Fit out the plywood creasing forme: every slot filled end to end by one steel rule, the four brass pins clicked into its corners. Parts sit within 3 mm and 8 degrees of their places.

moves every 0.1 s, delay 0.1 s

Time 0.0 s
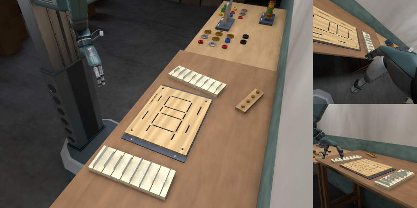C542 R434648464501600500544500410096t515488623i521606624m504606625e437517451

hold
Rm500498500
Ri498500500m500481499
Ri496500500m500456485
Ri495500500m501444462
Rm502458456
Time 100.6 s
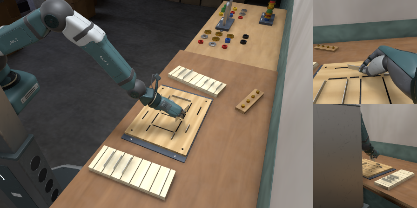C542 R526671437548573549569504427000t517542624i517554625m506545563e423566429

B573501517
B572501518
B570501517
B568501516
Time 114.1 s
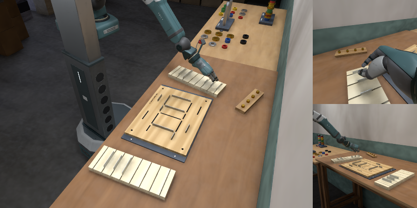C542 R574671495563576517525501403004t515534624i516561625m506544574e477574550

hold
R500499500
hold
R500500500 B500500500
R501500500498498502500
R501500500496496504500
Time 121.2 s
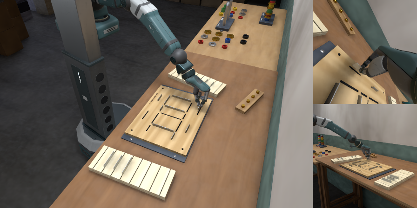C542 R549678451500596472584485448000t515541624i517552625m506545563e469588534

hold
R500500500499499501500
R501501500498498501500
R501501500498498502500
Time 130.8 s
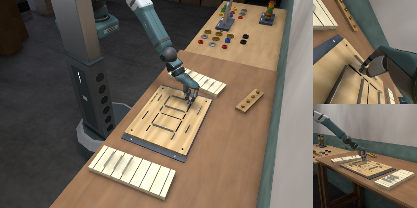C542 R538678456499595470584484449000t515541624i517553625m507545562e465576535

R498501500499501498500
R498502500499502497500
R499502500500502497500
R500503500t504510496
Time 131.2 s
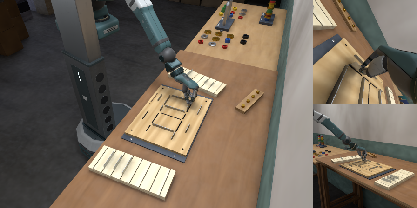C542 R537678456502595469583481447000t515541624i517553625m507545562e465576535

R500503500
R500503500
R500504501
hold
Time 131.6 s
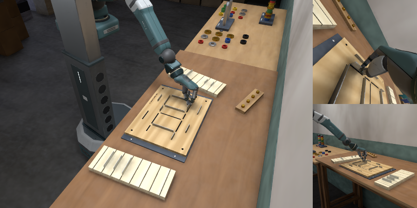C542 R537679456502595469582481446000t515541623i517553625m507545562e465577535

R500502501
R500503501
R500504501
R500505500
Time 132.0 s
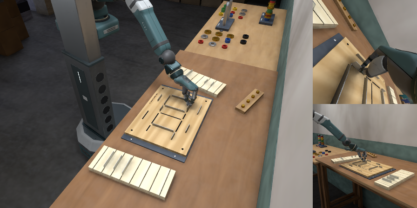C542 R538681457503595469582481446000t515541623i517553625m507545562e466578535

R500505499
R499504499
R499503500
hold
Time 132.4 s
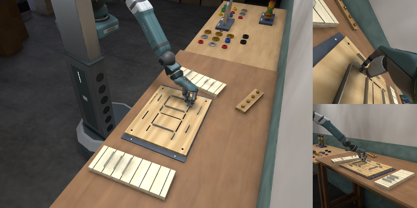C542 R538682456503595469582480446000t516541623i517553625m507545562e466579534

hold
R498502497
R497502495500501500500
hold
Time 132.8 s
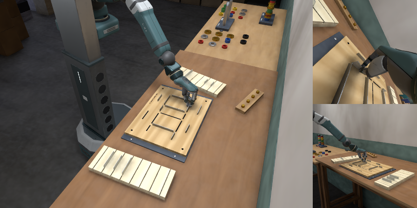C542 R537682456502595469582480446000t516541623i517553625m507545562e466579534

R499501498
hold
hold
hold
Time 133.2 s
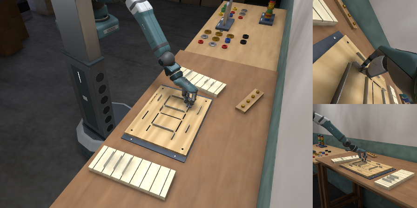C542 R537682455503595469582480446000t517541623i517553625m507545562e466579534

Rt501505498i500495498
R499499499t499500500i500499500
Rt500498500i500502500
Rt500496500i500504500
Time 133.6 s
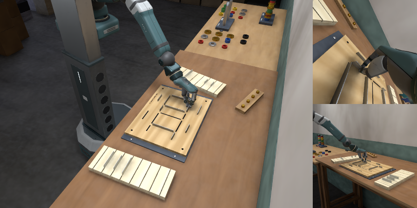C542 R537682455502595469582480446000t517540624i517554625m507545562e465579534

hold
Ri500503500
Rt499498500i499503500m500500502
R500498500t499497501i499504500m500498507
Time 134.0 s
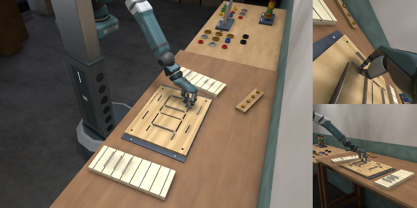C542 R537682455502595469582480446000t516536623i517557625m507545562e465579534

R500489501t499496501m500499505
R500479503501501499500m500499507
R501474513504503496500m499501504
R501476525507506492500m499501504
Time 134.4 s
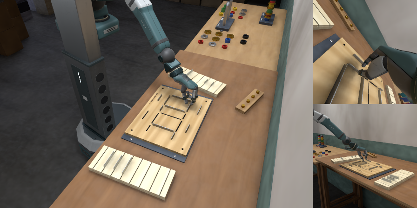C542 R537678455503595469581480445004t516533624i516561625m507544568e465576535

R501484533509509489500m500500502
R501494537511510488500m500500502
R502500538511510488500
R502500538511509488500m500500502
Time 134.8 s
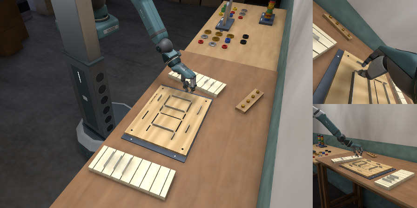C542 R538671471516597482569476432005t515532624i516561625m506544573e463565541

R502500539512509488500
R502500539512509488500
R502501539513509488500
R502501539513509489500
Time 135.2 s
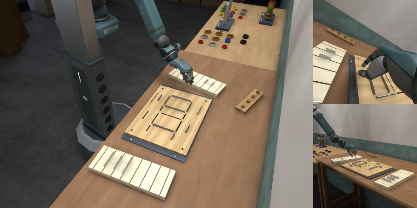C542 R539671486530595494556477421005t515532624i516561625m506544574e464559546

R502501540513509489500
R502501541513508489500
R502502541513508489500
R502502539513508489500
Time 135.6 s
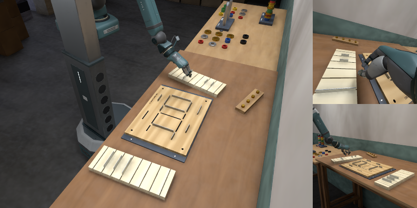C542 R540671505548588508540487409005t515532624i516561625m506544574e465555552

R503505536512507491500
R502509531511505492500
R502513521507503495500
R502515512504502497500
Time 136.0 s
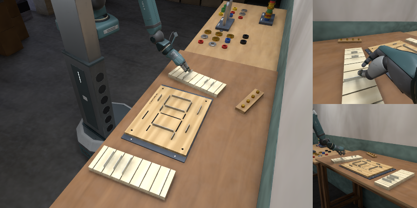C542 R541673519560578517530497405005t515532624i516561625m506544574e468554557

R501510506
hold
hold
hold
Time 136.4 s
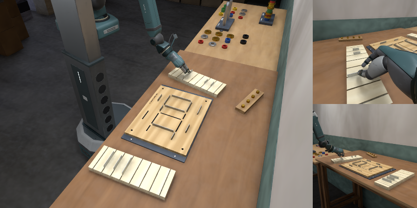C542 R541677522561577518529499404005t515532624i516561625m506544574e470557557

R500506499
R500511499
R500512500
R500510500
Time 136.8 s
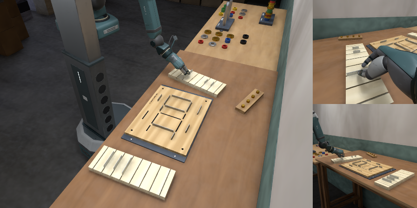C542 R541680521561577518529499404005t515532624i516561625m506544574e471559556

hold
R500502500
hold
Rt500505500i500496500
hold
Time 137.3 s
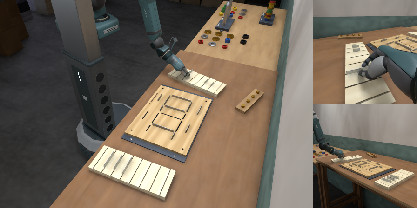C542 R541682521561577518529499404005t515532624i516561625m506544574e472561555

Rt500505500i500496500
Rt500505500i501496500
Rt500505500i501496500
Rt500505500i501496500
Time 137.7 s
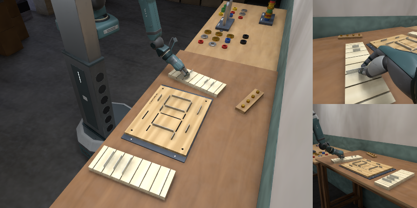C542 R541682521561577518529499404000t515538625i516556626m506544574e472561555

Rt500502499i500498499
Rt501506497i501494497m500499498
Rt501511496i501489496m500500497
Rt501511496i501489496
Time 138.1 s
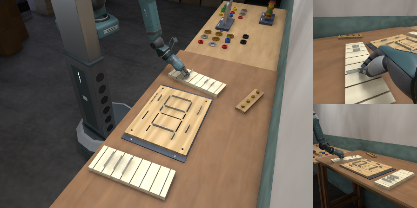C542 R541682522561577518530499404000t515540624i517555625m506544573e472561555

Rm500500497
Rt502511496m500500497
Ri502490496m500500497
Rm500500497
hold
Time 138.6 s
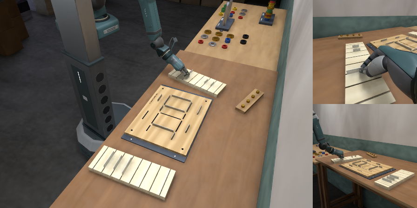C542 R541682522561577518530499404000t514541624i516554625m506544569e472561555

R499495500m500500497
R500485500
R500478500t503510496m500500497
R500474499
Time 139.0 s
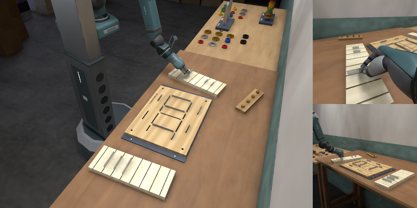C542 R541678522561577518530499404000t515541624i517553625m506544566e471559556

R499480500
R500490500t502510497m500501498
hold
hold
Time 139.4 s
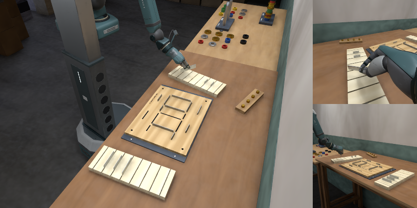C542 R541671521561577518529499404000t515541624i517553625m506545563e468553558

hold
B501500499
B507500492
B518500480
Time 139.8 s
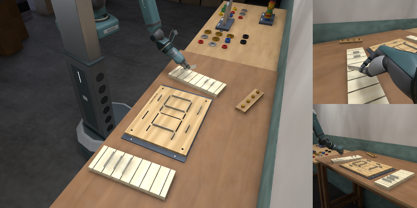C542 R541671521561577518529499404000t515541624i517553625m506545563e468553558

B531499464
R501500501 B542498450
B552497440
B559497434
